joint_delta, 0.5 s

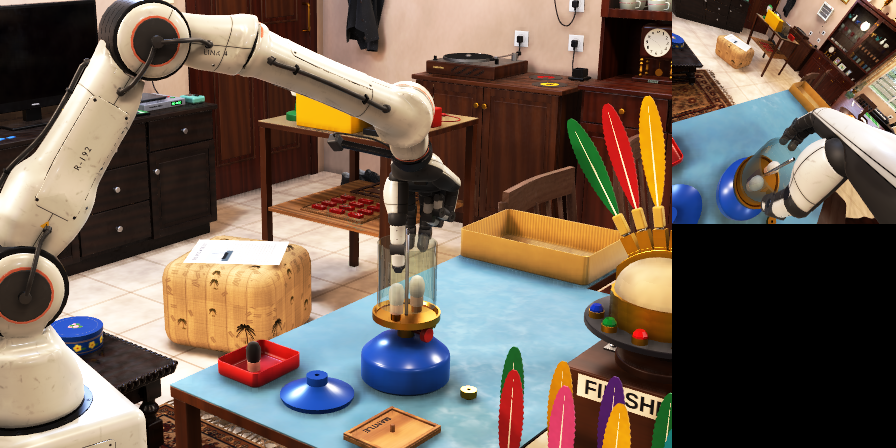R joints 9 26 89 24 52 -81, 728 5 1018, -1 1 -100, 81 58 0, 94, tips 21 7 177, 34 123 178, 9 122 178, -15 60 80, -31 59 72. Torso joints 521. Camera -313 -1223 1549, 56 77 -29, 81 -59 0

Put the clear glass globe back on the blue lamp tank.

R500504510515485490485t501516500i499491500m500492499r500500500l501500500
